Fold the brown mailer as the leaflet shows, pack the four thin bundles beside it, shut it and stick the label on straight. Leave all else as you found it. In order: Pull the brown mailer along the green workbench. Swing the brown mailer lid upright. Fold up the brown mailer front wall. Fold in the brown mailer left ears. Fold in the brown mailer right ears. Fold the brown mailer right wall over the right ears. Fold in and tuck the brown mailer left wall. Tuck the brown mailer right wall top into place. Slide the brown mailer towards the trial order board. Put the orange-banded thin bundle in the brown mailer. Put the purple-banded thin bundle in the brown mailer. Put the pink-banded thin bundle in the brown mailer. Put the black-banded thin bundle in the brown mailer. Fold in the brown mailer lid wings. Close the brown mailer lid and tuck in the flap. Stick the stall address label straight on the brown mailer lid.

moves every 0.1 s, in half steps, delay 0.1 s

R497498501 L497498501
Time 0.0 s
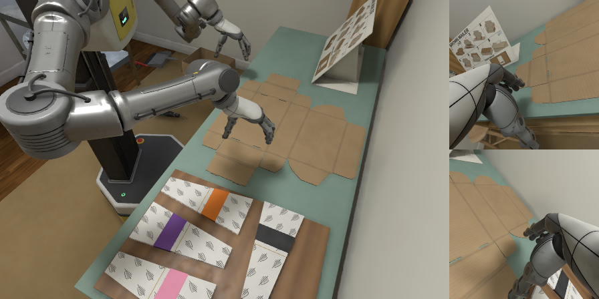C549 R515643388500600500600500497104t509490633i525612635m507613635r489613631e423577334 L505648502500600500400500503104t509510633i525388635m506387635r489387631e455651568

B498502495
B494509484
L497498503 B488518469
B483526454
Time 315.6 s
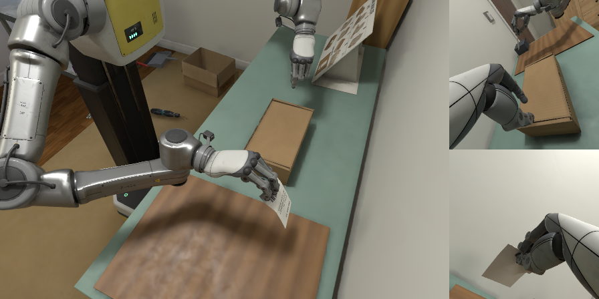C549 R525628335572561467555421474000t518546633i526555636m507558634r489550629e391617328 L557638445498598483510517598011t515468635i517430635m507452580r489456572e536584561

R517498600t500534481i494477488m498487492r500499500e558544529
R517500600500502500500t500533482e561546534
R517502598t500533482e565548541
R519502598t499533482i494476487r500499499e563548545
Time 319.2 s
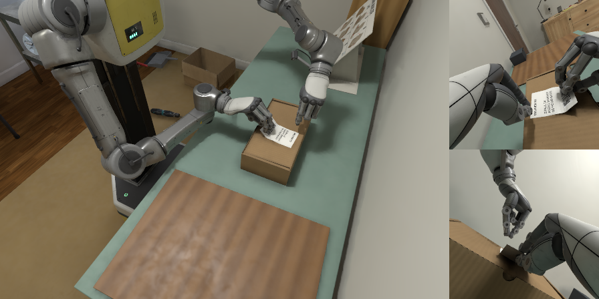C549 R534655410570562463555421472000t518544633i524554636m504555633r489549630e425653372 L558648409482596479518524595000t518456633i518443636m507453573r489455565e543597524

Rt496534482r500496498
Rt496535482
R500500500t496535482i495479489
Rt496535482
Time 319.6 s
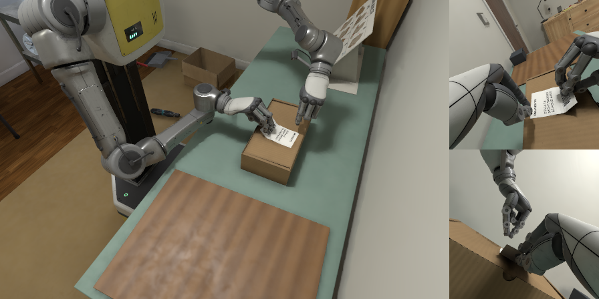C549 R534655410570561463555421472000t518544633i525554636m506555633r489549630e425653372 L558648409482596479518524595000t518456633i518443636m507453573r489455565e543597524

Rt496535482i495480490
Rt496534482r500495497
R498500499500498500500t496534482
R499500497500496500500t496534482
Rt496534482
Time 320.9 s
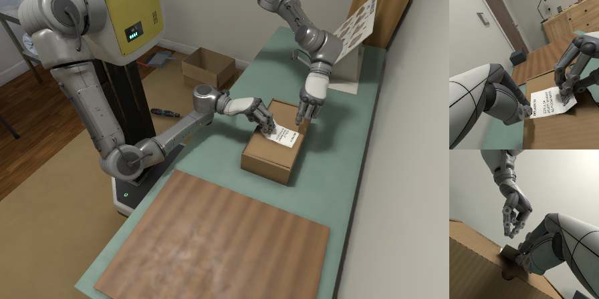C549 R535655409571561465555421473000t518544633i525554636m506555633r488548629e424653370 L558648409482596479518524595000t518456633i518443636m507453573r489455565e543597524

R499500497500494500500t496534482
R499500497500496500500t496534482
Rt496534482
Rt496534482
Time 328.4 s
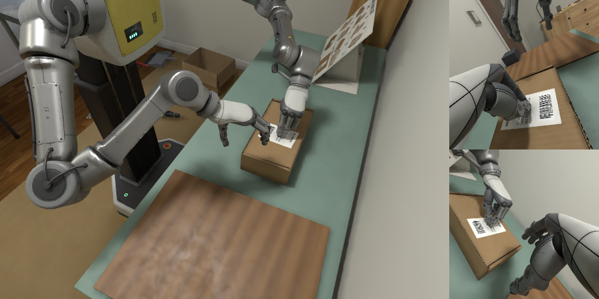C549 R511634375519598500598481508088t510499634i525604635m506603635r488604632e407626334 L544658406482596478517525595000t519447632i517439636m507451567r489453560e541603525

R485480453501486503500r500507500 L484496510t507467479i510545473r500500499
Ri500504500 L471486518t504466479
R499498502 L461484523t504466479m500501500
L459492525500500500500t504466479m500501501e499494523
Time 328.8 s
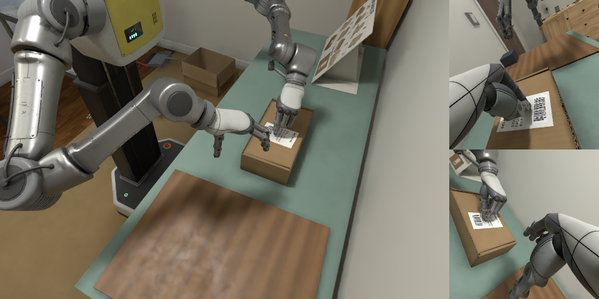C549 R508630366518598503597482517104t509490633i525612635m506612635r488613632e399614327 L541657407482596479517524595000t519447632i517439637m507450567r489453559e541603528

L476508516t504466479r500500501
L492520504t504466479
L498516499t504466479
L499498502t504466479
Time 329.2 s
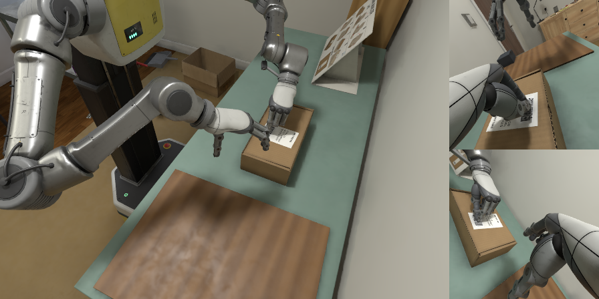C549 R508630366518598503597482516104t509490633i525613635m506612635r488613632e399615327 L536658410482596479517525595000t519447632i517439637m507451568r489453560e541603531

L501468509500498500500t504466479
L507438517501496498500t504468480i509543475
L518434537503494497500t499490496i504523491m500500502r500502503
L525446554504490495500t492533506i499479503m500501508r500501505
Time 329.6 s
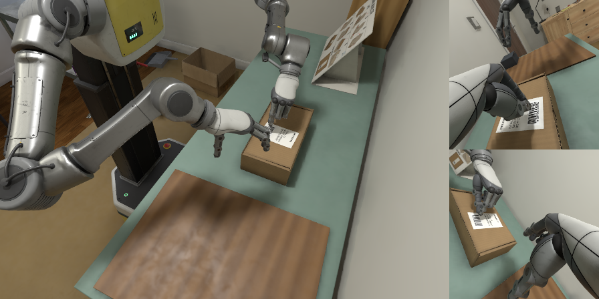C549 R508630366518598503597482516104t509490633i525613635m506612635r488613632e399615327 L537650413483596479516524596000t519447632i517439637m507451568r489453560e541600533

L533456567502486494500t491554503i499453499m499500509r500503508
L538464573502486494500r500501506
L540466573504486493500t494536495i499467495m500501506r500501505
L540466573504486493500r500501503
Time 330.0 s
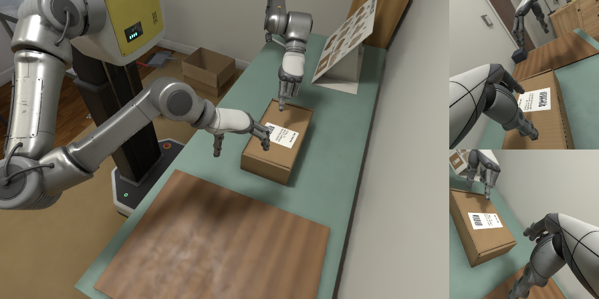C549 R508630366518598503597482516104t509490633i525613635m506612635r488613632e399615327 L546641428490597479507522597056t510498636i517399637m506452577r489456569e540592547

L538466573504484493500
L537466575504484493500r500500501
L540466573504486493500e478454556
L536470566504488495500e479458548
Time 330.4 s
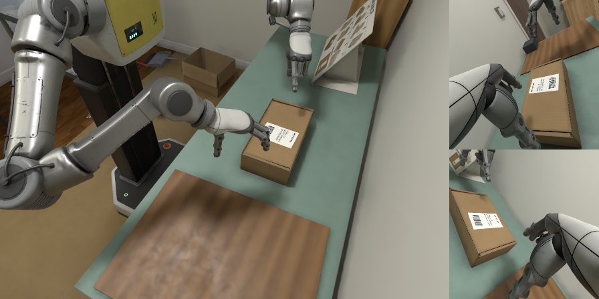C549 R508630366518598503597482516104t509490633i525613635m506612635r488613632e399615327 L555633444498598481496519598073t509510633i516388634m507453580r489457571e536583562

L519482540503492497500e488478524
L505494512e499492504
hold
hold
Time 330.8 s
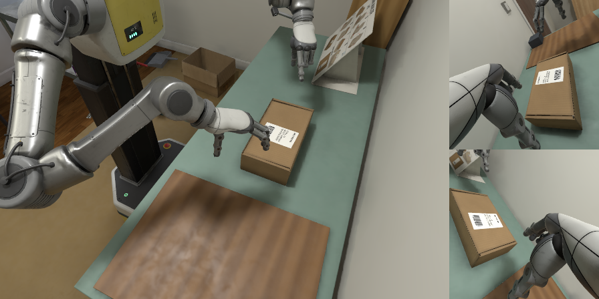C549 R508630366518598502597482516104t509490633i525613635m506612635r488613632e399615327 L559630451501598483492517598073t509510633i516388634m507453580r489456571e533577568

hold
hold
hold
hold
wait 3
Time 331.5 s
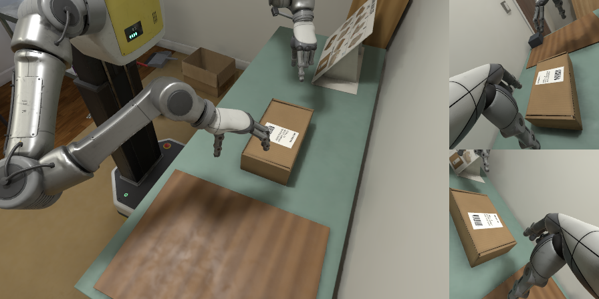C549 R508630366518598502597482516104t509490633i525613635m506612635r488613632e399615327 L559631451501599483492517598073t509510633i516388634m507453580r489456571e533577568

R497498503
hold
hold
R497498501
hold
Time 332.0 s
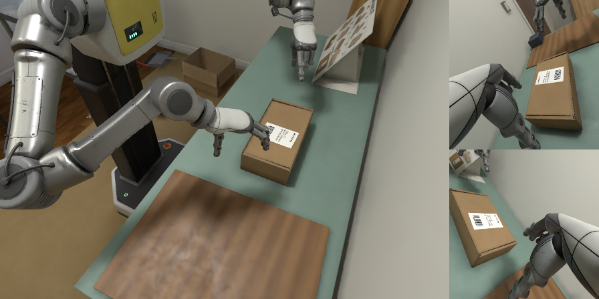C549 R508630367518598502597482516104t509490633i525613635m506612635r488613632e399615327 L559630451501599483492517598073t509510633i516388634m507453580r489456571e533577568

hold
hold
hold
hold
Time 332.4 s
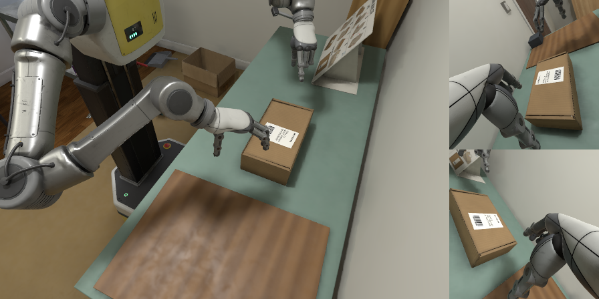C549 R508630367518598502597482516104t509490633i525613635m506612635r488613632e399615327 L559630451501599483492517598073t509510633i516388634m507453580r489456571e533577568

done
